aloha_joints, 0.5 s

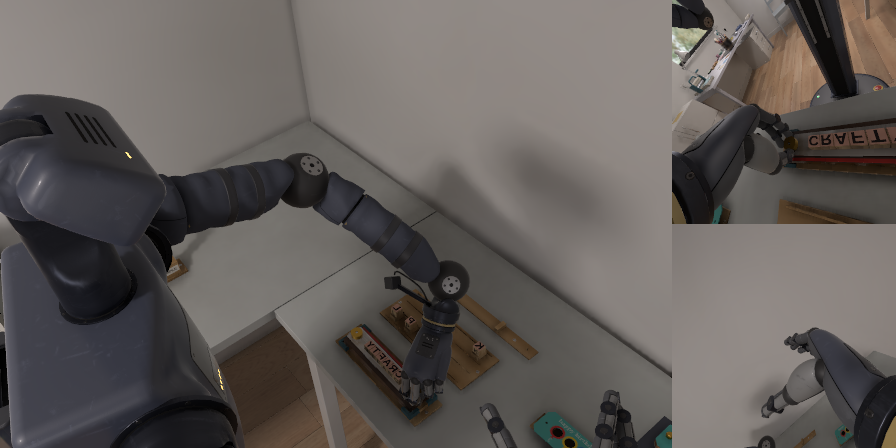R joints -22 35 38 142 -100 32 -118, 418 -278 1304, 50 87 3, 85 -50 20, 96, tips 15 -12 123, 21 106 124, 4 106 125, -13 107 122, -28 104 102. L joints 72 17 -114 64 -49 65 66, 446 51 865, -4 -4 -100, 80 60 -6, 11, tips 15 -34 123, 24 -65 126, 5 -56 123, -10 -40 60, -21 -39 54. Torso joints 831. Camera 145 -516 1878, 24 70 -67, 90 -42 -12
[1.262, 0.289, -1.995, 1.120, -0.849, 1.143, 1.155, 0.11, 0.015, -0.034, 0.123, 0.024, -0.065, 0.126, 0.005, -0.056, 0.123, -0.010, -0.040, 0.060, -0.021, -0.039, 0.054, -0.385, 0.603, 0.663, 2.483, -1.737, 0.564, -2.052, 1.00, 0.015, -0.012, 0.123, 0.021, 0.106, 0.124, 0.004, 0.106, 0.125, -0.013, 0.107, 0.122, -0.028, 0.104, 0.102, 0.831]

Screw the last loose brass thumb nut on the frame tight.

[1.279, 0.104, -2.070, 0.950, -0.936, 1.432, 0.777, 0.00, 0.019, -0.060, 0.112, 0.021, -0.043, 0.118, 0.006, -0.049, 0.120, -0.010, -0.041, 0.057, -0.021, -0.040, 0.052, -0.382, 0.604, 0.661, 2.490, -1.750, 0.567, -2.038, 1.00, 0.015, -0.012, 0.123, 0.021, 0.106, 0.124, 0.004, 0.106, 0.125, -0.013, 0.107, 0.122, -0.028, 0.104, 0.102, 0.830]
